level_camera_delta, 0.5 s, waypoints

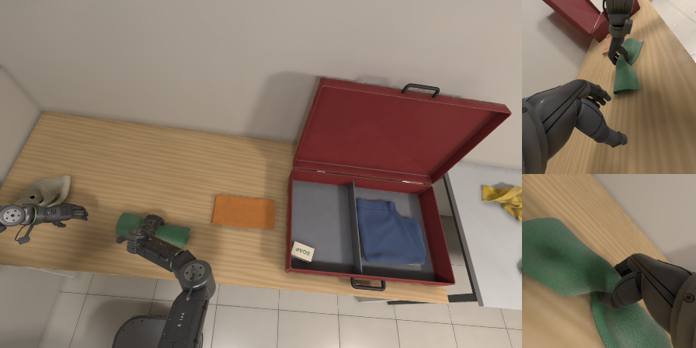R -314 1159 311, 0 100 0, 7 0 100, 15, tips 14 25 104, 17 54 105, 3 53 105, -11 50 102, -23 50 92. L -573 1062 297, 6 100 3, -91 7 -41, 64, tips 12 -1 104, 18 -78 105, 3 -78 105, -11 -78 102, -23 -79 90. Base. Camera 1965, 11 89 45, 99 -12 0

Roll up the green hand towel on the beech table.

R501488500500500500486t502533485i500482493m501491497r500496498l500499500 L500500500t500500500i500500500m500500500r500500500l500500500 B499500500
